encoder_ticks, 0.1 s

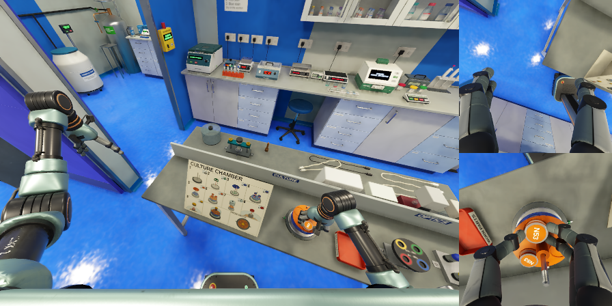R joints -15 31 115 31 -96 -45, 344 -348 101, 0 0 -100, 53 85 1, 31, tips 0 -24 145, 12 24 146, -12 23 146. L joints 44 40 71 31 -113 76, 563 534 336, 9 3 -100, 0 -100 -3, 126, tips 0 75 145, 12 -74 147, -12 -74 147. Torso joints 928. Base. Head 0 48. Camera 132 1 808, 67 0 -75, 0 -100 0
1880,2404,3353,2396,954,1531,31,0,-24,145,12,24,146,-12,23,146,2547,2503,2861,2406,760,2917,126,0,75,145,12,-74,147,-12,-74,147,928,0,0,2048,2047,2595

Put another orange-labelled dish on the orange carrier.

1879,2400,3349,2391,958,1527,16,0,-17,142,12,18,144,-12,16,145,2547,2503,2861,2406,760,2917,126,0,75,145,12,-74,147,-12,-74,147,928,0,0,2048,2049,2595
